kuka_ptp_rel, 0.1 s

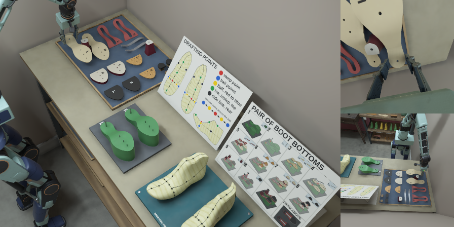R joints -7 42 16 96 10 38 -79, 531 249 82, 0 30 -95, -100 1 0, 53. Torso joints 412. Base. Camera 8 -1260 1323, 39 50 -77, 79 -61 1

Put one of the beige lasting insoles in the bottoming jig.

PTP_REL {A1 1.89, A2 -2.39, A3 0.17, A4 1.56, A5 -0.03, A6 1.31, A7 -1.10}
GRIP(40.0)
